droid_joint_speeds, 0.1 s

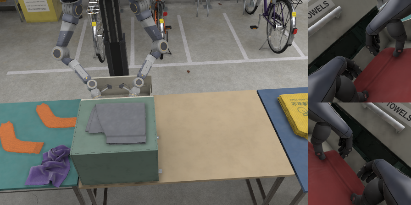R joints 33 35 -98 59 -37 -17 88, 565 -35 862, 34 16 -93, 84 39 37, 42, tips 15 18 124, 21 75 125, 4 76 125, -13 76 122, -28 77 109. L joints 44 31 -93 61 -20 -9 59, 564 79 861, 34 -16 -93, -84 40 -37, 41, tips 15 -19 124, 21 -75 125, 4 -76 125, -12 -76 122, -28 -78 109. Torso joints 766. Base. Camera 1754 222 2181, -70 3 -71, 6 100 -2

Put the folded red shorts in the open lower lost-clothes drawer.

[0.00, 0.00, 0.00, 0.00, 0.00, 0.00, 0.00, 0.56, 0.000, 0.000, 0.000, 0.000, 0.000, 0.000, 0.000, 0.000, 0.000, 0.000, 0.000, 0.000, 0.000, 0.000, 0.000, 0.00, 0.00, 0.00, 0.00, 0.00, 0.00, 0.00, 0.57, 0.000, 0.000, 0.000, 0.000, 0.000, 0.000, 0.000, 0.000, 0.000, 0.000, 0.000, 0.000, 0.000, 0.000, 0.000, 0.000, 0.000, 0.000, 0.00]
